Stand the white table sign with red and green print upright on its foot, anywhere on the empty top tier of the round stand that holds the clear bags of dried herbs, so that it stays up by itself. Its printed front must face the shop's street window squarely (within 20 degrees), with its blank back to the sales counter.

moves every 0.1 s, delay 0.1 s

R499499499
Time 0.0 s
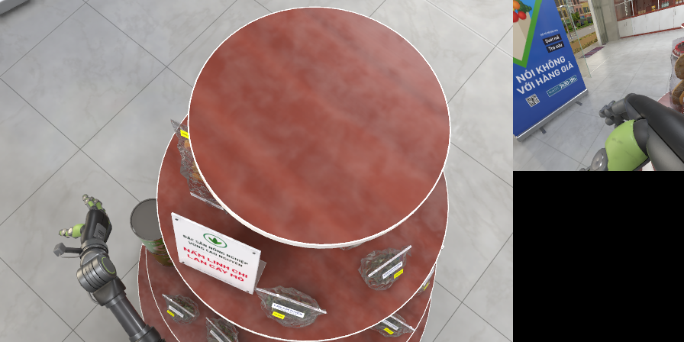C570 R388848348425557535548509587084t516498613i525600610m507602614r489602610l471598591e449850247

R499498500
R499496500e500497500
R499492500e500493500
R499488499e501489500
R499484499e501485500
R499481499e501481499
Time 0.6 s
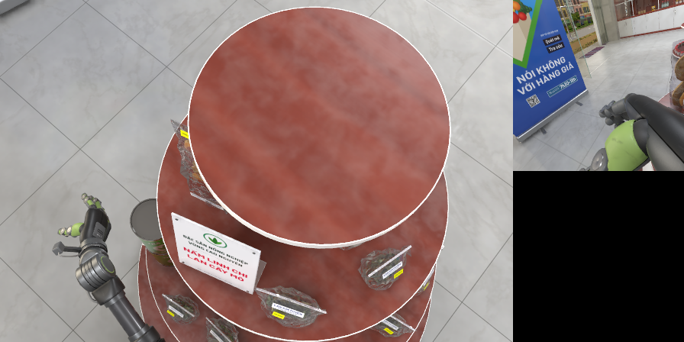C570 R388845348425557535548509587084t516498613i525600610m507602614r489602610l471598591e448847247

R499478499e500478499
R499474499e499476500
R499471500e498476501
R499473500e499477501
R499476500e500478500
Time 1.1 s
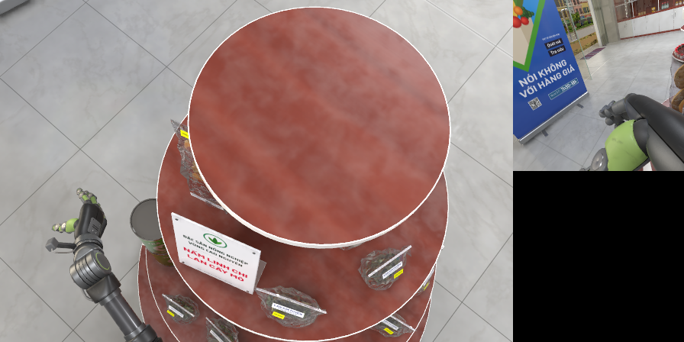C570 R388834348425557535548509587084t516498613i525600610m507602614r489602610l471598591e448836247

R500477499e501478500
R499475499e500476500
R499475499e500476500
R499477500e500477500
R499477500e500478500
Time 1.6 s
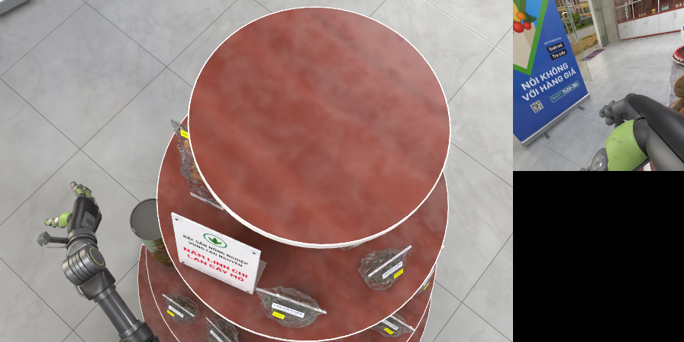C570 R388821348425557535548509587084t516498613i525600610m507602614r489602610l471598591e448823247

R499478500e500478500
R499478499e501478500
R499477499e501477499
R499474499e500476500
R499475499e500476500
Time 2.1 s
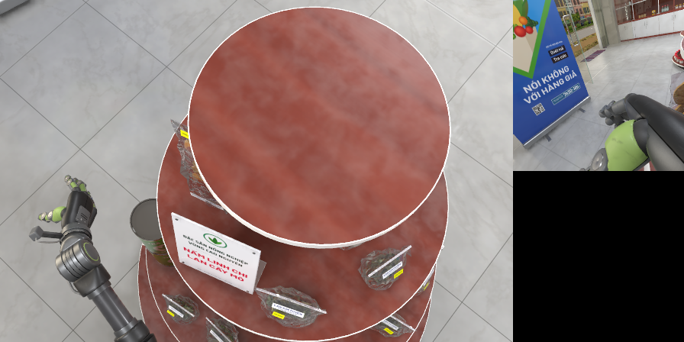C570 R388811348425557535548509587084t516498613i525600610m507602614r489602610l471598591e448814247

R499475499e500476500
R499476500e500477500
R499477500e500478500
R499478499e500479500
R499478499e500479500
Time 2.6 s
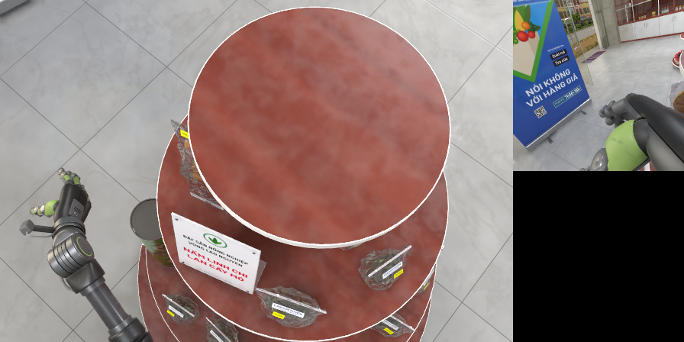C570 R388798348425557535548509587084t516498613i525600610m507602614r489602610l471598591e448800247

R499479499e501480500
R499478500e500478500
R499477500e500478500
R499477499e500478500
R498477499e500478500
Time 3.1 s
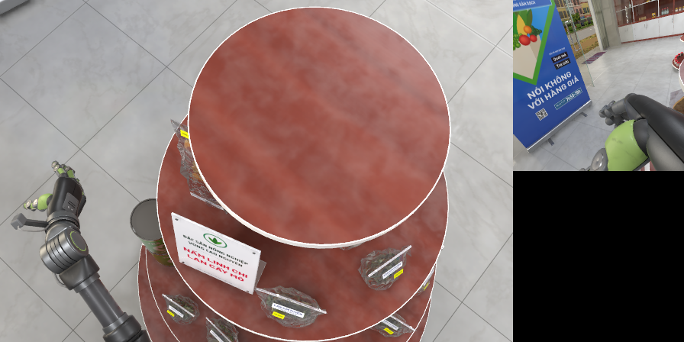C570 R388789348425557535548509587084t516498613i525600610m507602614r489602610l471598591e448792247

R499478499e501478500
R499476499e500477500
R499476499e500477500
R499476499e500477500
R499477500e500478500
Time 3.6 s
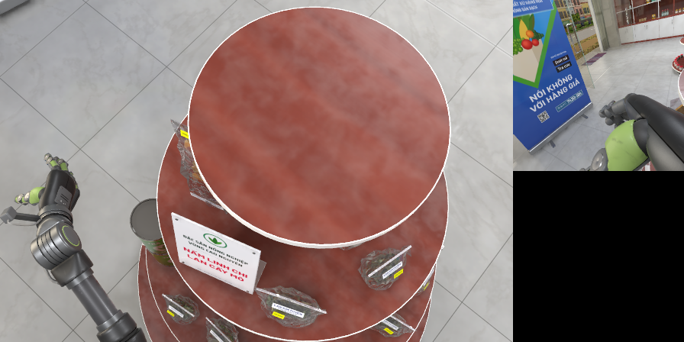C570 R388777348425557535548509587084t516498613i525600610m507602614r489602610l471598591e448778247

R499478500e500478500
R499478500e500479500
R498479499e501479500
R499476499e501477500
R499475499e501476500
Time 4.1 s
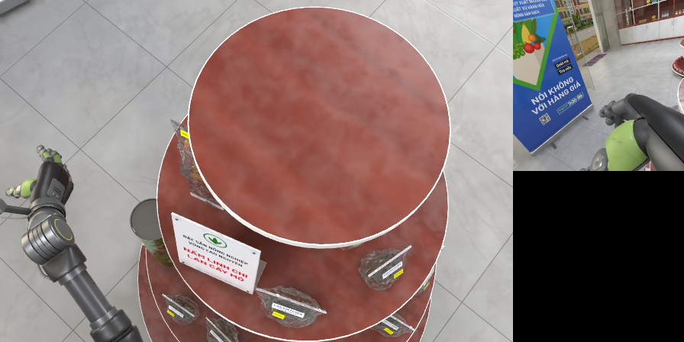C570 R388767348425557535548509587084t516498613i525600610m507602614r489602610l471598591e448770247

R499477499e501477500
R498481499e502479499
R499485499e501483499
R499489500e501488499
R499493500e500493500
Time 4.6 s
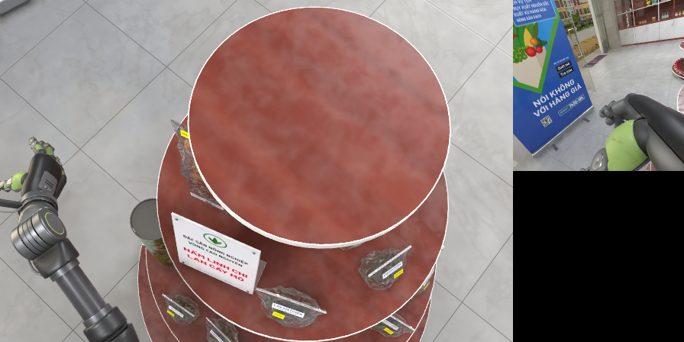C570 R388757348425557535548509587084t516498613i525600610m507602614r489602610l471598591e449758247

hold
R499498499
hold
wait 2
R505499495t500503500i500497501m500497500r500497501l500498501
R514499490500501499500t500509500i500492502m500491500r500492501l501494503e511515495
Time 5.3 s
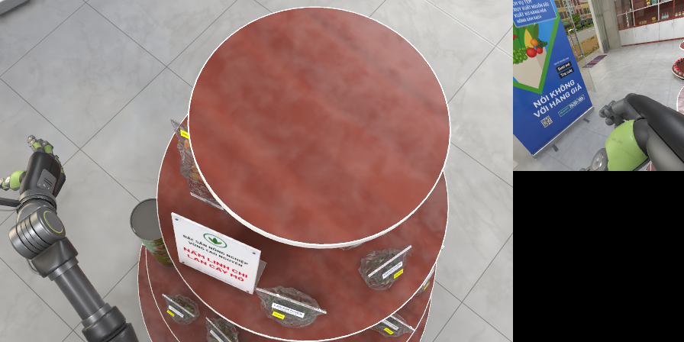C570 R388756348425557535548509587084t516498613i525600610m507602614r489602610l471598591e449757247

R525499482501503499500t500512500i500490503m500488500r500489501l501492504e517525490
R534500475501504500500t500511500i500491502m500488500r500488500e520533485
R540500469501505500500t500511500i500493502m500488500r500488500l500494503e521538479
R542500464501505499500t500511500i500491502m500488500r500489500l500491503e518539478
R541500462502505499500t500510500i500491501m500495500r500495500l500491503e515541477
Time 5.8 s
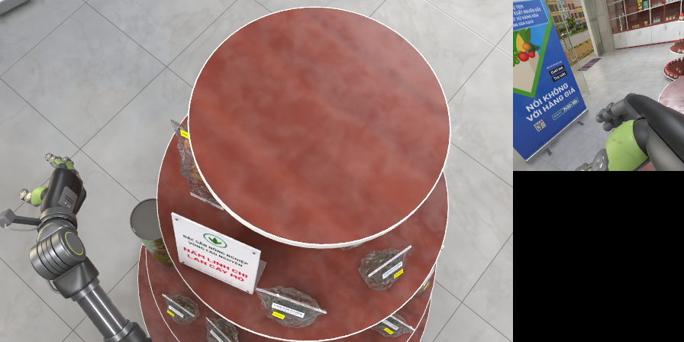C570 R404756337428556540553508584059t516513614i525589613m506586614r489585611l472588595e458773238

R540500461502505499500t500502500i500495501m500495500r500496500l500497501
R540500460502505499500t500502500i500497500l500498501
R540500459502505499500t500502500i500498500l500498500
R540500459502505499500t500505499i500499500e501535477
R540500460502505500500t501514497i500496500m500497499e498529478
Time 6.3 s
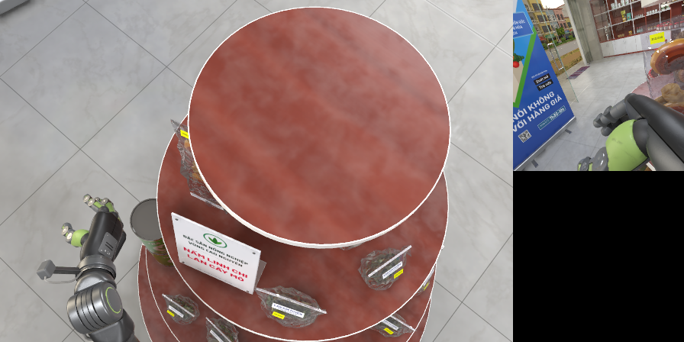C570 R424756318433555550561503579043t516519614i525578614m506579614r489580611l472581598e461793227

R540500461501505500500t500501500i500502500m500500499e497525478
R542500462502505500500i500502500m500501500e495524481
R543501465502505501500
R545500467502504502500m500501501e494520485
R547501470502504502500e495513485
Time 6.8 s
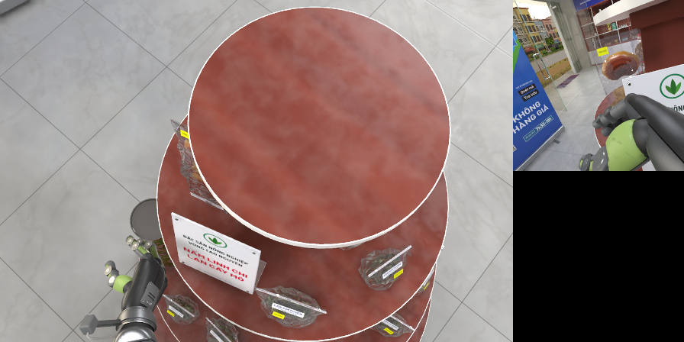C570 R445756300437552558568501573041t516522613i525579614m506580614r489580611l472580597e459804218

R549501473503504502500e496509488
R551500477504504503500e497507493
R552500479504504504500
R552501481505504504500
R552501483505504504500
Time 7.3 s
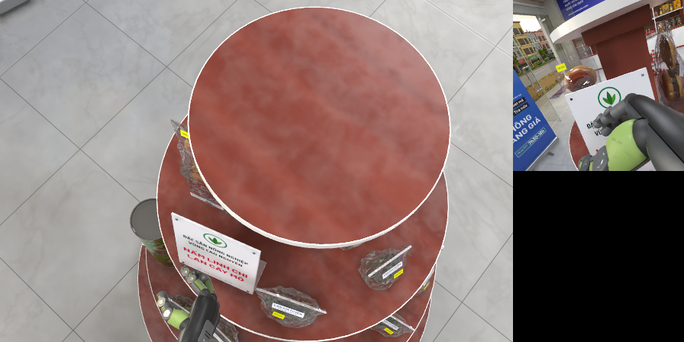C570 R471757287438545565573501569042t516522613i525579614m506580615r489580611l472580597e457808214

R548501486505503504500
R543501489505503504500
R532500493504502503500
R522500496503502502500
R510499499
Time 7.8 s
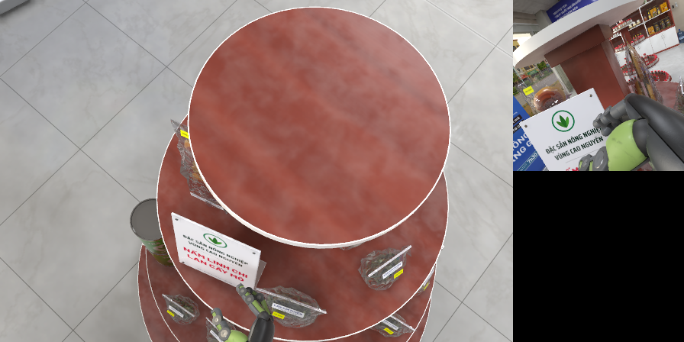C570 R492757281438535570575500566042t516522613i525579614m506580615r489580611l472580597e458806216

R503499500
hold
hold
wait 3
R497499501
hold
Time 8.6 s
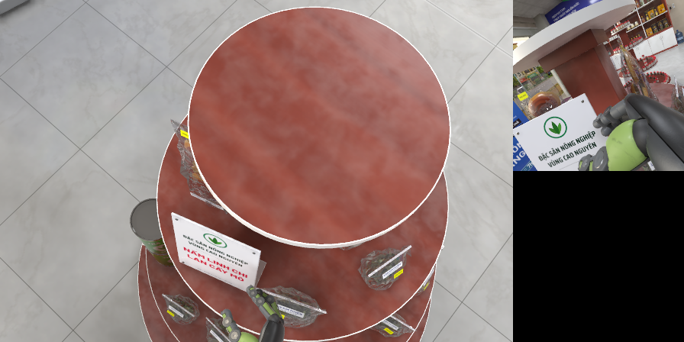C570 R494757281439534571576500565042t516522613i525579614m506580615r489580611l472580597e458806216

hold
hold
R500498501501497501500t500503500i500497500m500497500r500497500l500504499
R502498503503495502500t500506500i500495500m500494500r500495500l500499501e502493499
R506498507505492505500r500495500l501496501
R509500511506490507500i500497500m500496500r500496500
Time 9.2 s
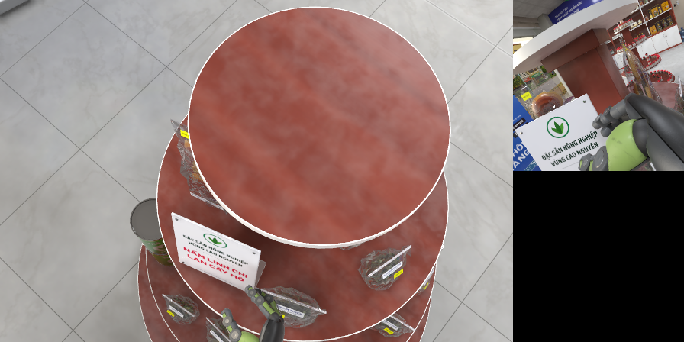C570 R494757281436532570574500568037t516524613i525577614m506577615r489578611l472582597e459805216

R514503519507489508500t500502499i500501500l501494501
R517508527508490509500t501510497i500496500m500496499
R518511532507491509500t500501500i500501500m500499500r500499500l499500500
R516512534507492508500t500507499i500497500m500497499l500499500
R508510534506491507500t499495501i500499500m500501500
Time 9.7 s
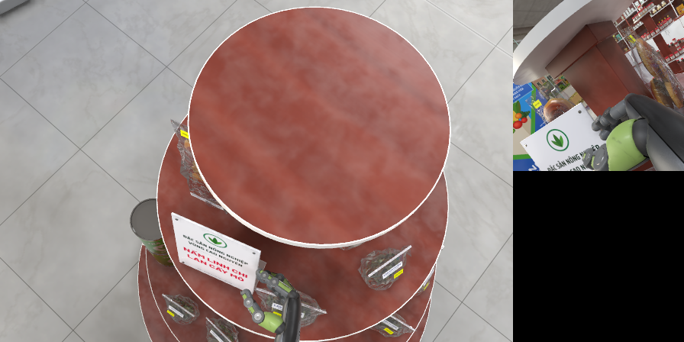C570 R501759291421514560561501579024t517532612i525573614m506572614r489574611l472575599e460798222

R498508530505490507500l500498501
R485505523504489506500t500495501
R475503517503490504500l500499500
R471501513502492502500
R471500510502495501500l500502500
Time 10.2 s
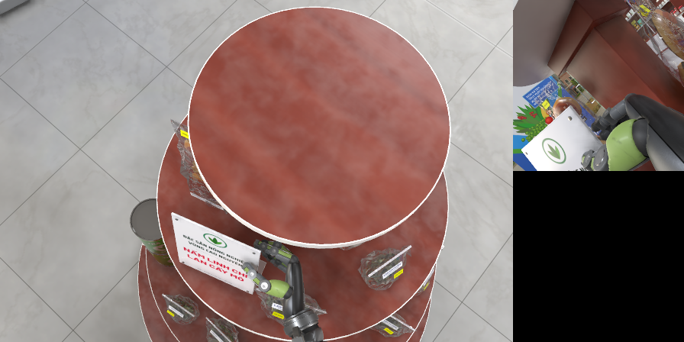C570 R497762304410500544544499590029t516528613i525572614m506572614r489573611l472572599e461791228

R476500508501497500500
R480500506501498499500
R487499504
hold
hold
